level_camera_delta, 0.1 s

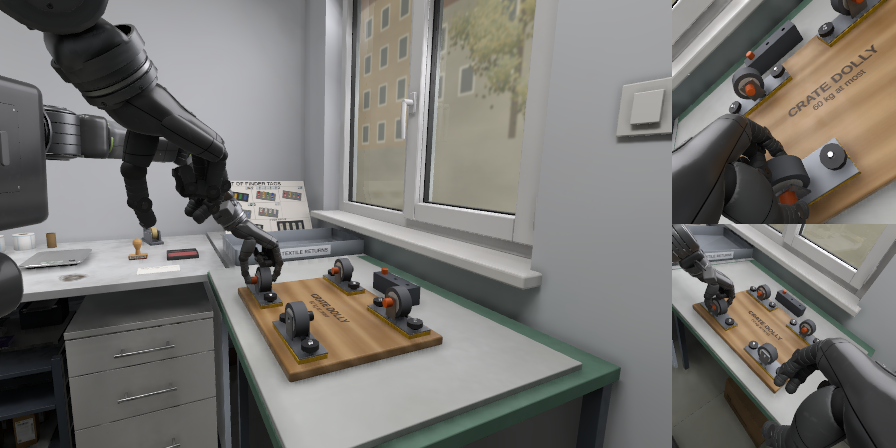R -177 50 387, -20 95 24, 64 -6 76, 37, tips 15 21 124, 24 72 125, 6 73 125, -10 40 66, -22 39 59. L -168 253 799, 0 100 -1, -92 -1 -40, 27, tips 17 -16 125, 17 -74 125, 6 -43 74, -10 -40 66, -22 -39 60. Base. Camera 335, 0 15 99, 100 -2 0

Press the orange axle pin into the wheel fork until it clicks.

R500500500500500500499t500500500i500500500m500499500r500500500l500500500 L499500511501496500496t499495499i498502500m500499500r500500501l500500500 B500500500
